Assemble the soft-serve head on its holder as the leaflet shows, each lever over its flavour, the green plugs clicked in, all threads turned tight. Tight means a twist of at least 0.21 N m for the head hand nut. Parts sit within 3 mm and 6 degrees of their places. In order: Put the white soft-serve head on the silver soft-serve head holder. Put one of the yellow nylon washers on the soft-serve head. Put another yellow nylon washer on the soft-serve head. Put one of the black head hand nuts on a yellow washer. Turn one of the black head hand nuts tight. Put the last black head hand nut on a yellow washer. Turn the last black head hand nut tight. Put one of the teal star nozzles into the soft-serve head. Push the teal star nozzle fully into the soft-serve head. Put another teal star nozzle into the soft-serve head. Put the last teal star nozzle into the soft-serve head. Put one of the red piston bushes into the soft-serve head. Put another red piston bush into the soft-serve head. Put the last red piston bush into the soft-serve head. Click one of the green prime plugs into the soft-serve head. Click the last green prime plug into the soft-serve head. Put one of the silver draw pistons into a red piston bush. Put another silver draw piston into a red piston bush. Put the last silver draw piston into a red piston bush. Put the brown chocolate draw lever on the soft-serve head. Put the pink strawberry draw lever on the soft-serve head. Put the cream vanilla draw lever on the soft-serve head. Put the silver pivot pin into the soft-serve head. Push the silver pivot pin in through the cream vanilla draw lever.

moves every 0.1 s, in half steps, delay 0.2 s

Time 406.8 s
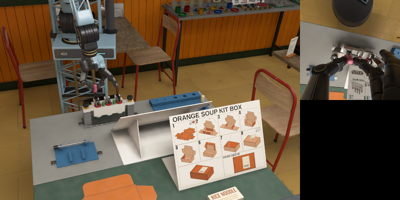C534 R441701575504600506588494548012t500481674i530595676m500516677r470595676e401540634

R500508500505488505500
R502512500
R500498500
R498498500
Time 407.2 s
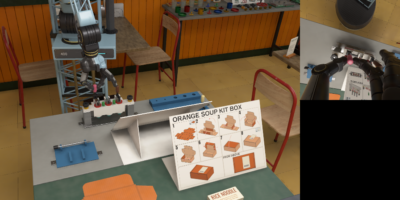C534 R441701575501600509584495555011t500482674i530595676m500516677r470595676e402541631

hold
hold
hold
hold
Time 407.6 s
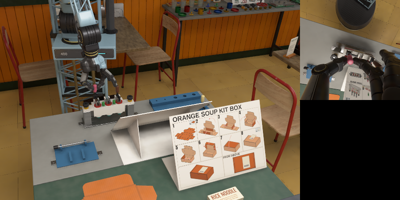C534 R441701575501600509584495555012t500481674i530595676m500516678r470595676e402541632

hold
R500498500
R500496500
R500498500500506502500
R500502500499512504500t500509497m500484493
R502506500502510502500
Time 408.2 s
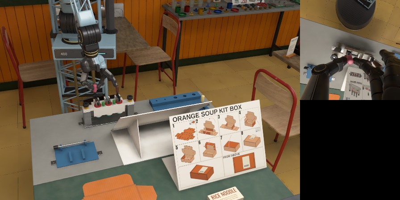C534 R441700575501600509584495554012t500481674i530595676m500516678r470595676e402541632

R500508500
R498500500500500500500
hold
hold
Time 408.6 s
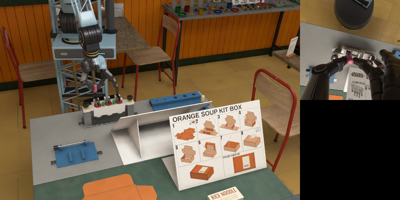C534 R441701575500600509587496549011t500481674i530595676m500516677r470595676e403541632

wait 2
R500500500
hold
R500498500500502500500
hold
